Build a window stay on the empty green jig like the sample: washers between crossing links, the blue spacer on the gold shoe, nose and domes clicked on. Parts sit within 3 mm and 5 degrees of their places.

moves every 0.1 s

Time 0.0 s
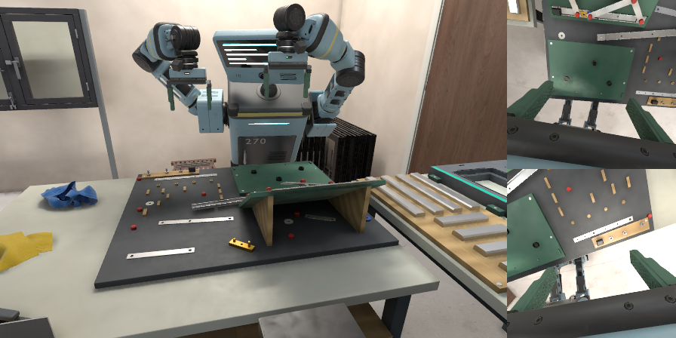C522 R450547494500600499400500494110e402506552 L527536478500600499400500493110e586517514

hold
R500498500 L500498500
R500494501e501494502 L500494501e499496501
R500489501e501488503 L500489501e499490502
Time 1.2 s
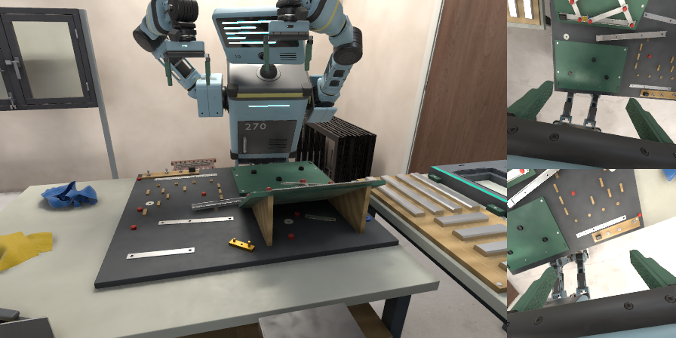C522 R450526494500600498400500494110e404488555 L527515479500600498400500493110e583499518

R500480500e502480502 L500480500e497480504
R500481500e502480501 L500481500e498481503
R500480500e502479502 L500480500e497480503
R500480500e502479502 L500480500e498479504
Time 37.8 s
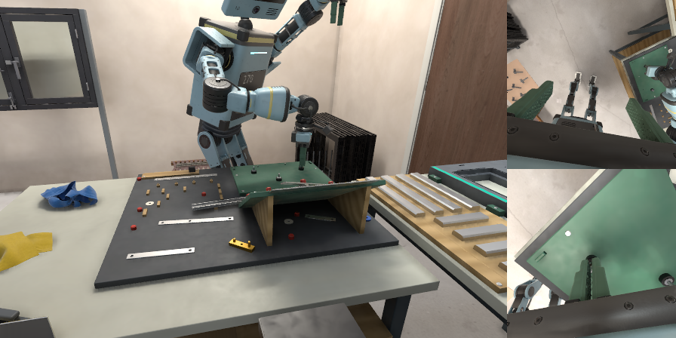C522 R548601503501600500475500403004e471536500 L589477582501600500453500412110e573459648

R500507500500482500500
R500507500500483500500
R500507500500489500500
hold
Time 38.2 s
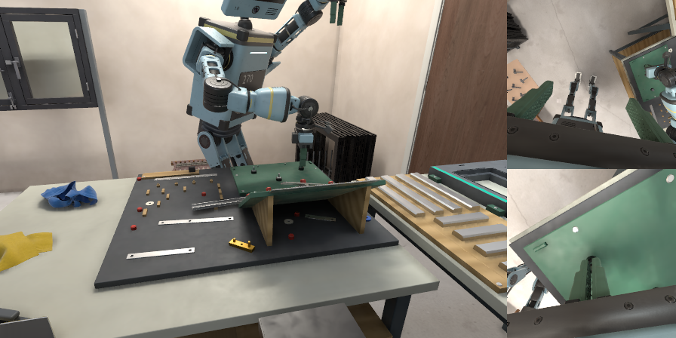C522 R548601504500600500495500400004e472536500 L589477582501600500453500412110e573458648

hold
hold
hold
R499504500
R500501500
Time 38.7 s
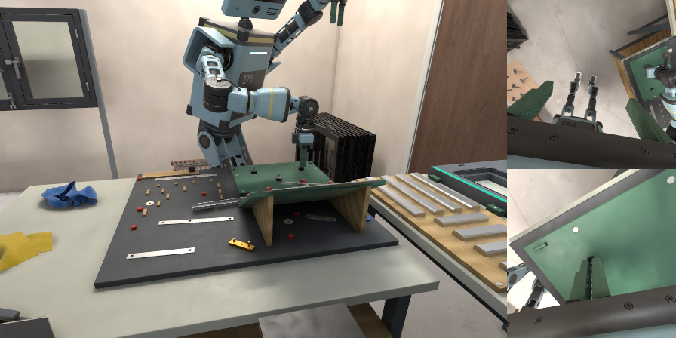C522 R549601504500600500495500400004e472536500 L589477582501600500453500412110e573459648

R499501500
R500502500
hold
R500503499
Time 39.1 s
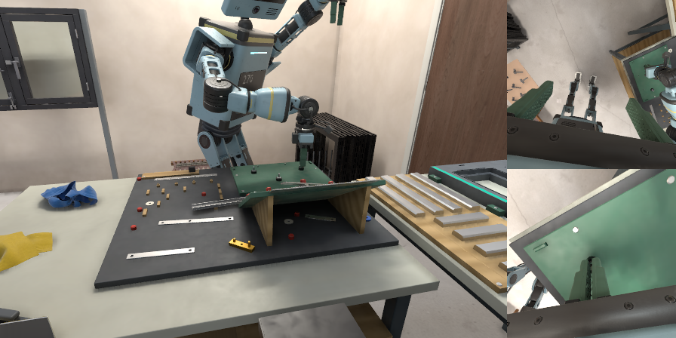C522 R549601504501600500495500400004e472536500 L589477582501600500453500412110e573458648

R499504499
hold
R498504499
hold
R497504500
hold
R497504501
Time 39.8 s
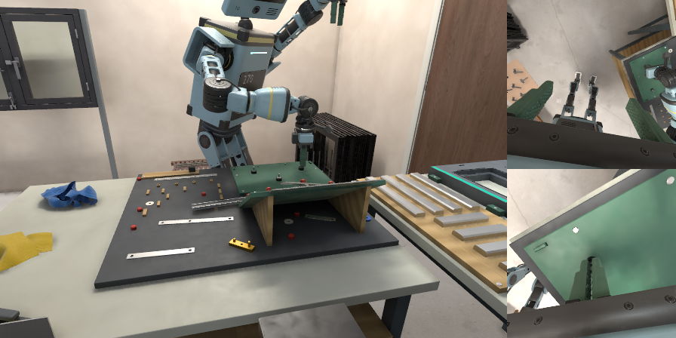C522 R549601504501600500495500400004e471536500 L589477582501600500453500412110e573459648

hold
R498504502
R499505502
hold
R499504501
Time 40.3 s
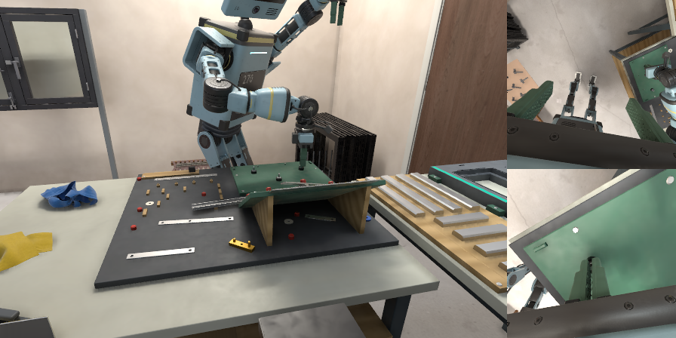C522 R549601504501600500495500400004e472536500 L589477582501600500453500412110e573459648

R500504501
hold
R501504500
R499504500
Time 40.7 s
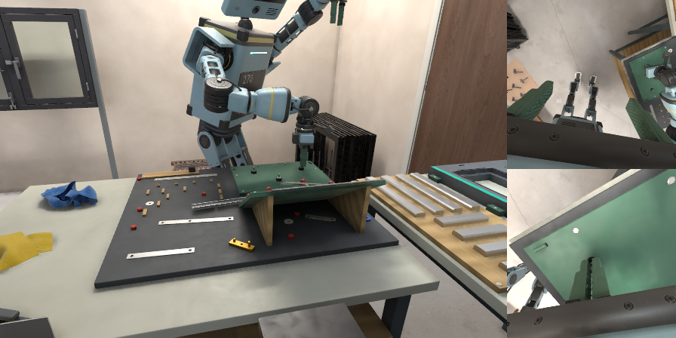C522 R549601504500600500495500400004e472536500 L589477582501600500453500412110e573459648

hold
R499503500
R499503500500500500500
R499504501
R499504500
R499504499
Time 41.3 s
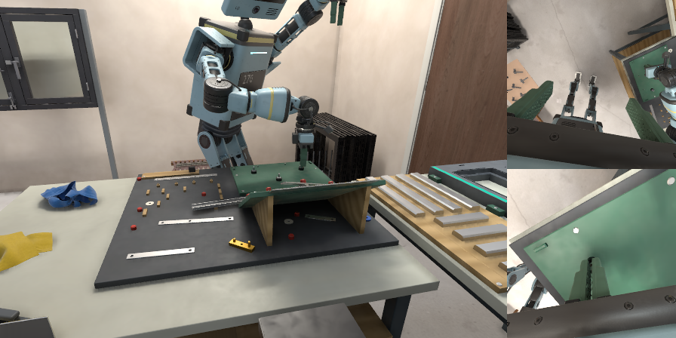C522 R549601504501600500496500400004e472536500 L589477582501600500453500412110e573458648

R498504498
R498504497
R497504497
R496504497
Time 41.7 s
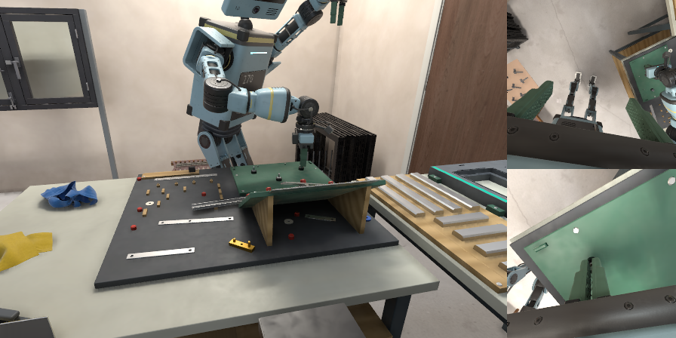C522 R549601504501600501496501400004e472536500 L589477582501600500453500412110e573459648

R495504496
R494504496
R494505497
R493505497
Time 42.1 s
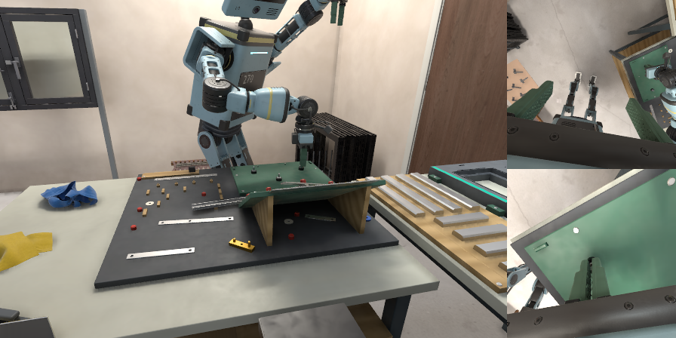C522 R549601504502600501496501400004e471536500 L589477582501600500453500412110e573458648

hold
R494505498
R496505499
R497505499
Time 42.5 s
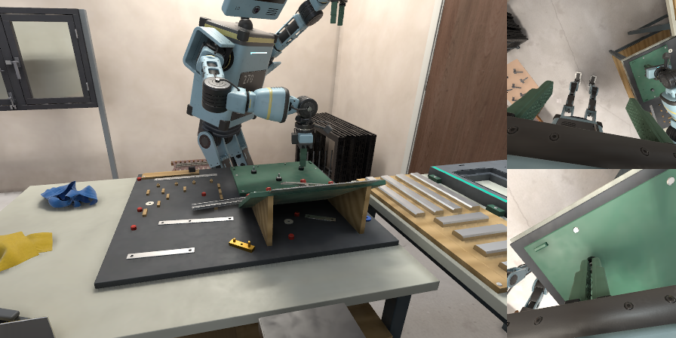C522 R549601504502600500496500400004e471536500 L589477582501600500453500412110e573459648

R499505500
R500505500
R500504500
R501504500
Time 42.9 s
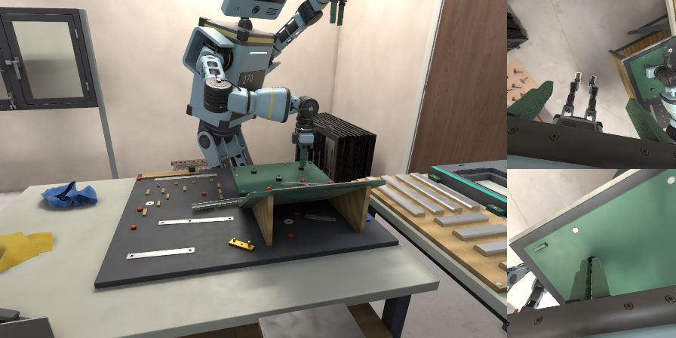C522 R549601504500600500496500400004e472536500 L589477582501600500453500412110e573459648

hold
R500504500
R499502501
R500501501
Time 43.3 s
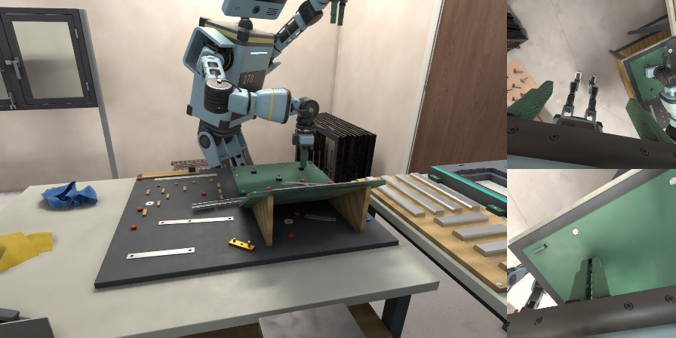C522 R549602504501600500495500400004e472537500 L589477582501600500453500412110e573459648

R500502501
R500503501500500499500
R500504500
R500505500500500499500
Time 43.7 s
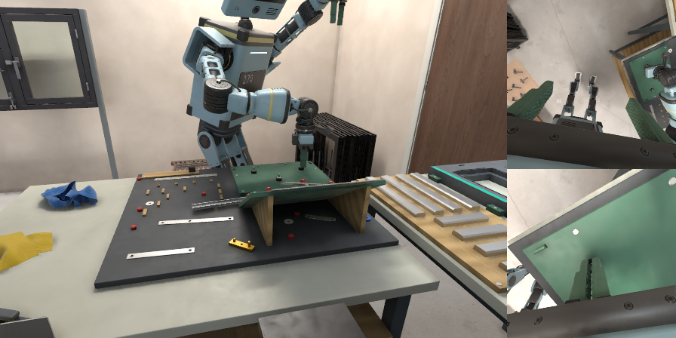C522 R549602504502600499495500400004e472537500 L589477582501600500453500412110e573458648

R500505500499500499500
R500505500499500499500
R500504500
R500504500500500499500
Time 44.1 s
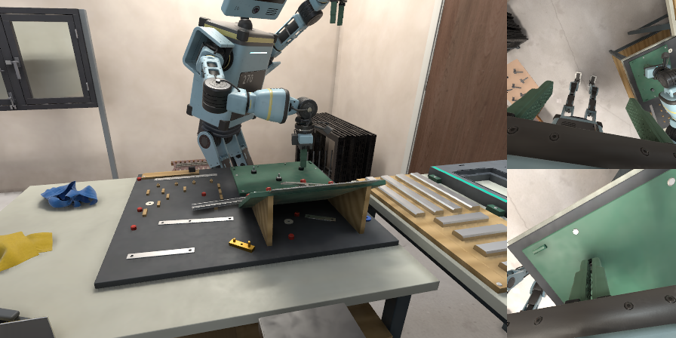C522 R549602504503600498495498400004e471537500 L589477582501600500453500412110e573459648

hold
hold
R501503500
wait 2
R501504499
hold
R500503499
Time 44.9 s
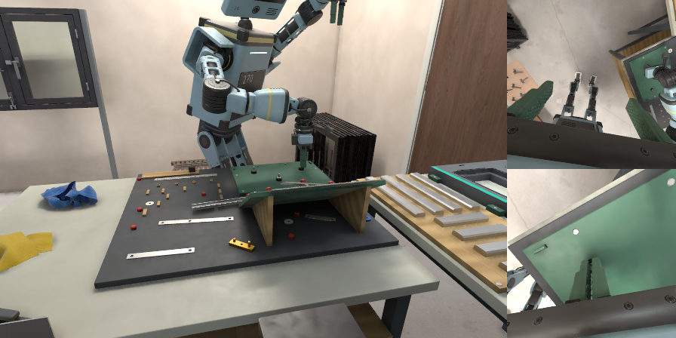C522 R549602504504600498496499400004e471537500 L589477582501600500453500412110e573458648

hold
R499504499
R499504500
R499503501
R500504501
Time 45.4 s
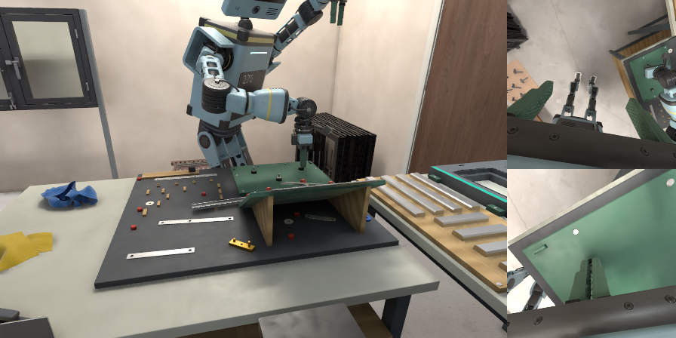C522 R549602504504600498495498400004e470537500 L589477582501600500453500412110e573459648

hold
R500504502
R501504502
R502504502
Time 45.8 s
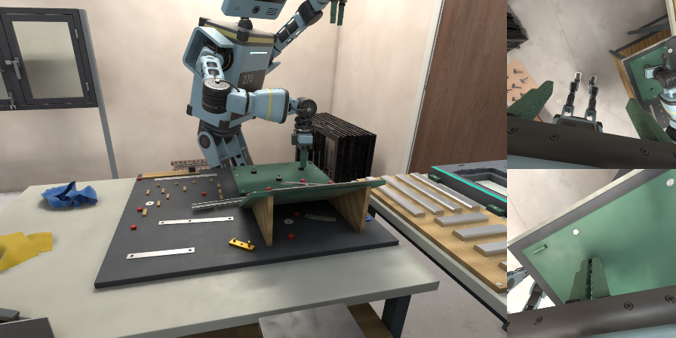C522 R549602504504600498495498400004e471537500 L589477582501600500453500412110e573459648

hold
R503503501
R503503500
hold
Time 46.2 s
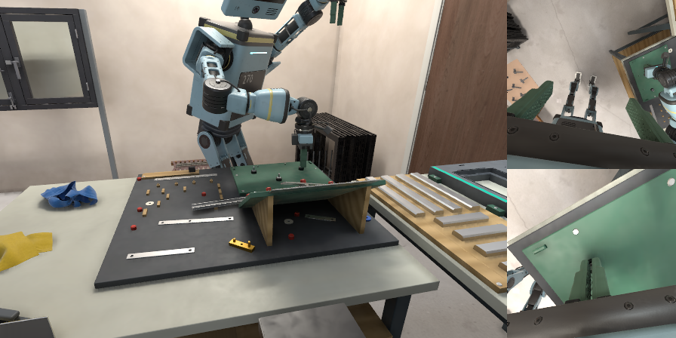C522 R549602504503600498495498400004e471537500 L589477582501600500453500412110e573459648

R504503500
R504503498
R503503498
R502503498
R502502497
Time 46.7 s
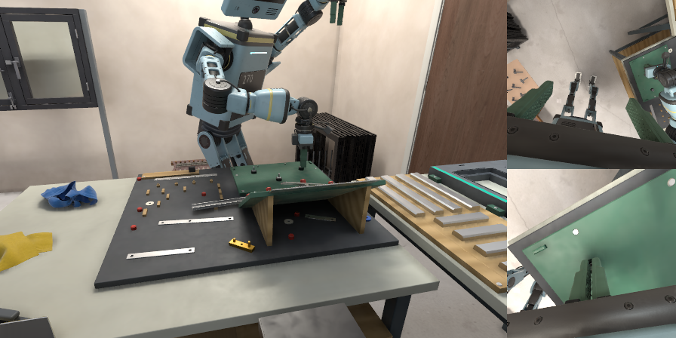C522 R549602504503600499496499400004e471537500 L589477582501600500453500412110e573459648

R501503497
R500503497
hold
R499503498
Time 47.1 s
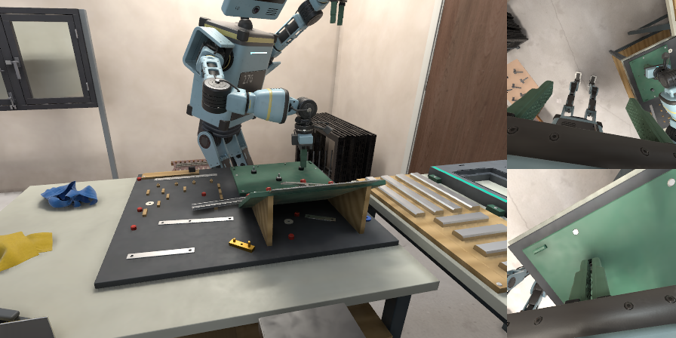C522 R549602504504600499496499400004e471537500 L589477582501600500453500412110e573458648

R498503498
R497503498
R497504500
R497504501
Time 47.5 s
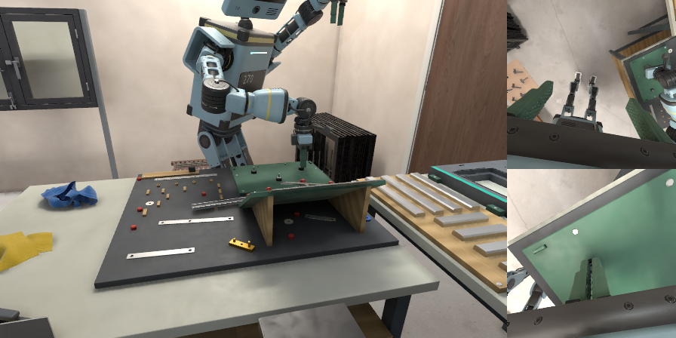C522 R549602503505600498496499400004e470537500 L589477582501600500453500412110e573458648

hold
R496504503
R497505504
hold
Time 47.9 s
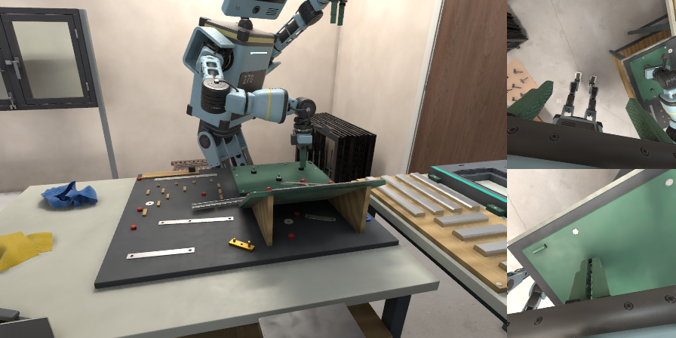C522 R549602504505600497495497400004e470537500 L589477582501600500453500412110e573459648

R498505504
R499505505
R500504506
R500504506501500501500
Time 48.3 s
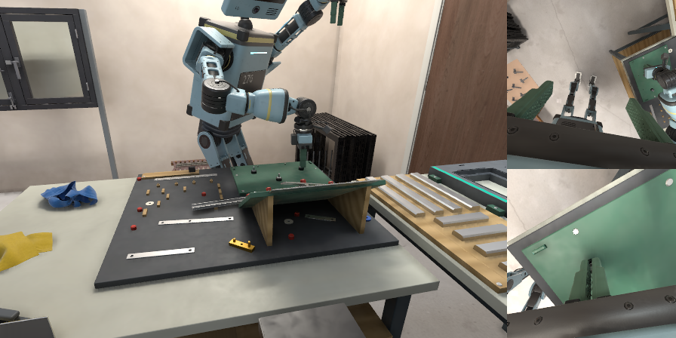C522 R549602504504600497495497400004e470537500 L589477582501600500453500412110e573459648

R501504506
R502504505
R503504504
R503504503502499500500
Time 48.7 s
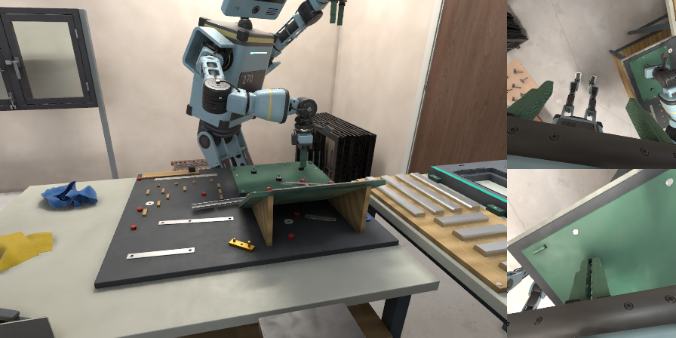C522 R549602504503600497495497400004e471537500 L589477582501600500453500412110e573459648

R502504501
R501503500501498499500
R500503500
R500503499
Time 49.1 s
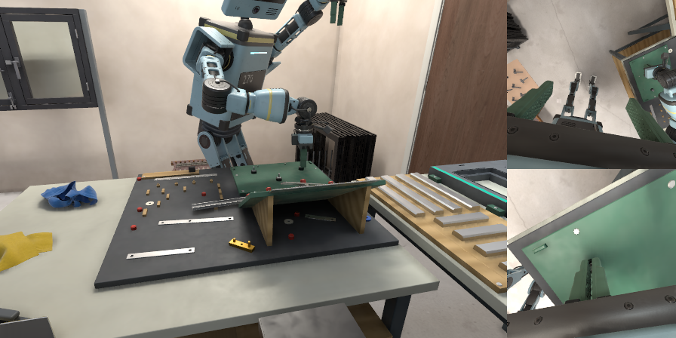C522 R549602504504600498497498400004e471537500 L589477582501600500453500412110e573459648

R499503499
R500503499
R501504499
R501504498
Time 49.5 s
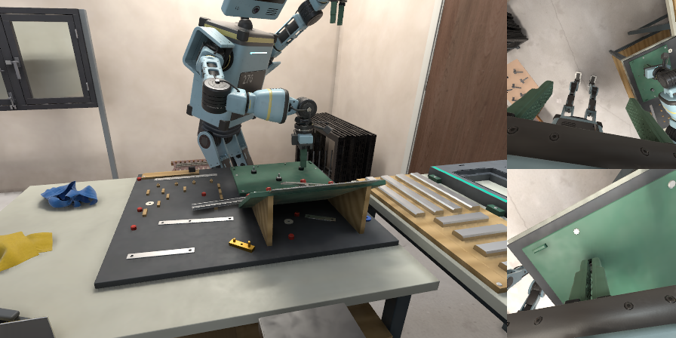C522 R549602504504600498497498400004e471537500 L589477582501600500453500412110e573458648

R501504497
R500503496
R501503495
hold
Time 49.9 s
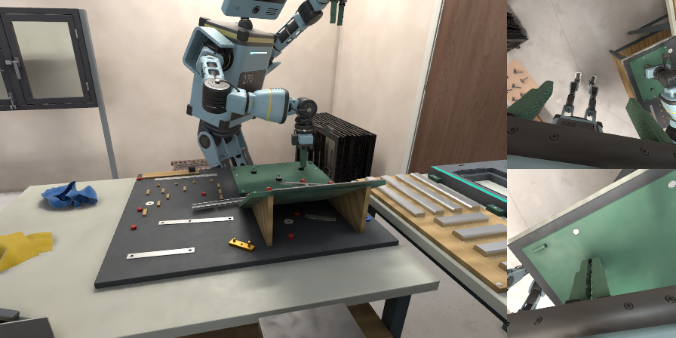C522 R549602504503600499498499400004e471537500 L589477582501600500453500412110e573459648

R500503494
R499503493
R499503492
R500501499500500500500
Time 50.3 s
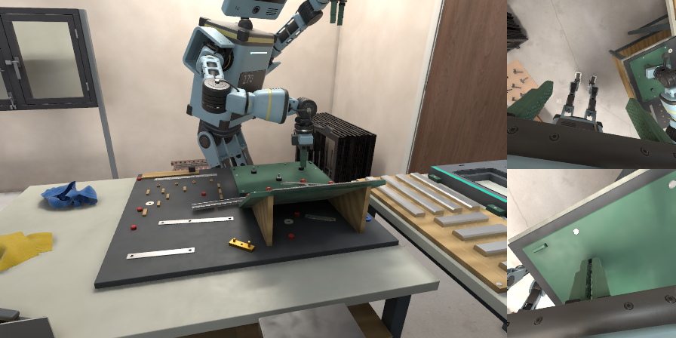C522 R549602504504600500498500400004e470537500 L589477583501600499453500412110e573458648

hold
hold
hold
hold
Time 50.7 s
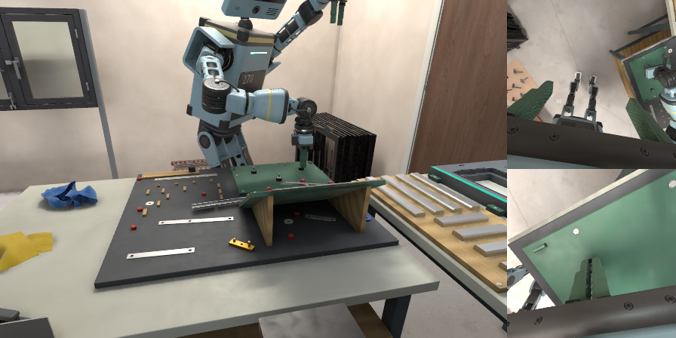C522 R549602503504600500498500400004e470537500 L589477582501600500453500412110e573458648

R500501499500500500510
R500501499500500500509
hold
hold
R500499500
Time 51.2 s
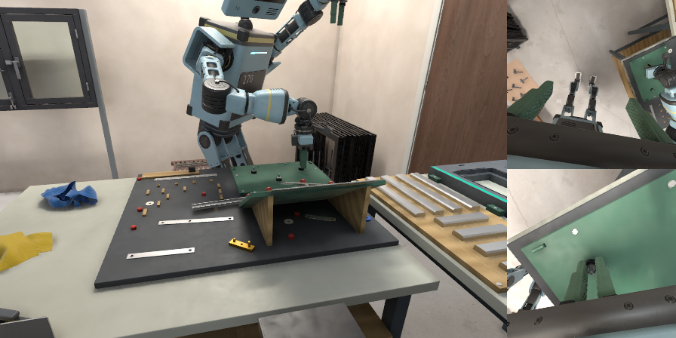C522 R549603503504600500498500400013e470537500 L589477582501600500453500412110e573458648

R497492497500501499500
R491483492500502499500
R477483480500504497500
R462489468500507495516
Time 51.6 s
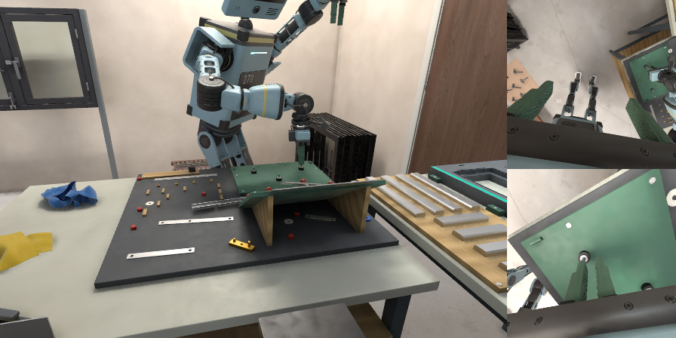C522 R544597499506600499495500400013e464534498 L589477582501600500453500412110e573458648

R453494461499508494500
R452496460499508494500
R452498459500508494500
R453499460500508494500
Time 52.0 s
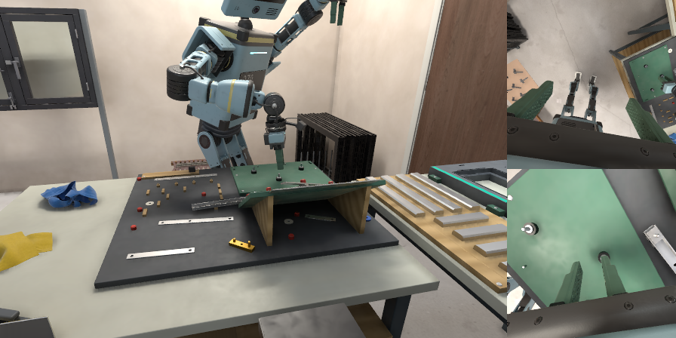C522 R524595482515599497483500402029e441525497 L589477582501600500453500412110e573458648

R452500459499508494500
R453499459498508494500
R453499459498508494500
R453500459498508495500
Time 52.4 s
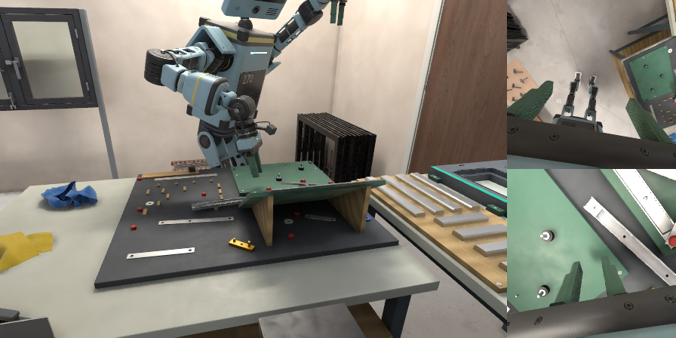C522 R503595465524597492471500404029e425513500 L589477582501600500453500412110e573458648

R452500460498508495500
R452500460498508494500
R451499459498508494500
R452499461498508495500
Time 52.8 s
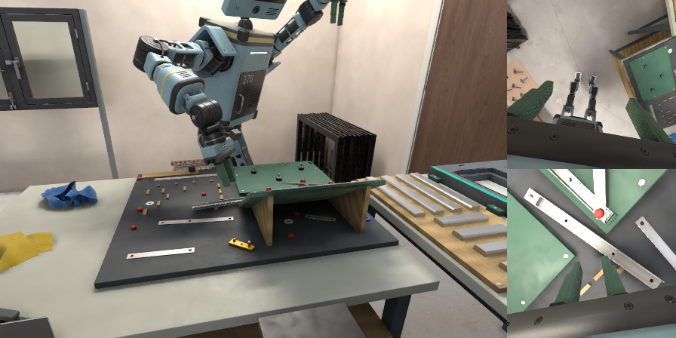C522 R484595449530595487461500408029e419505503 L589477582501600500453500412110e573459648

R460499469498506496500
R470500479498504497500e494500503
R484500489
hold
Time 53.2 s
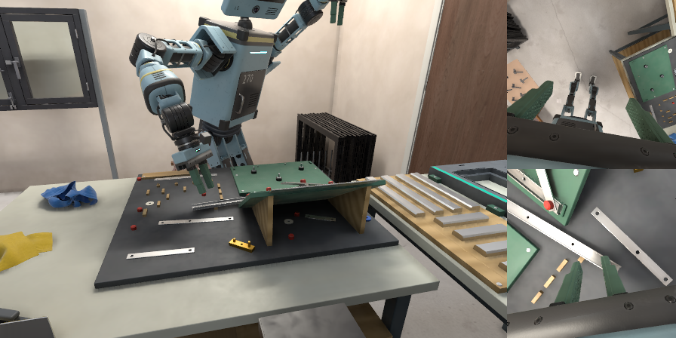C522 R468594437534592482454500411029e416504504 L589477582501600499453500412110e572458649

hold
hold
hold
R500500500500501500500
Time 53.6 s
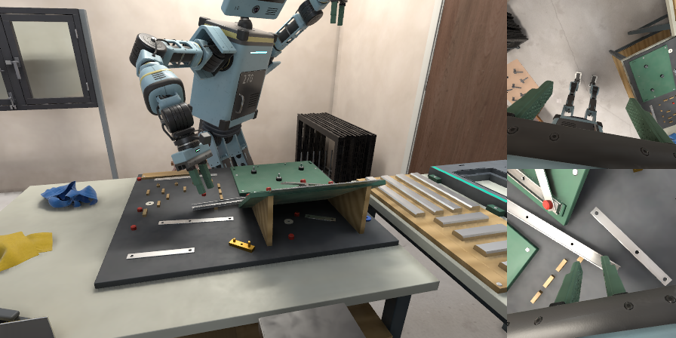C522 R468594437534592482454500411029e416504504 L589477582501600500453500412110e573458649

B501499500
B505495500
B510488500
B516481500
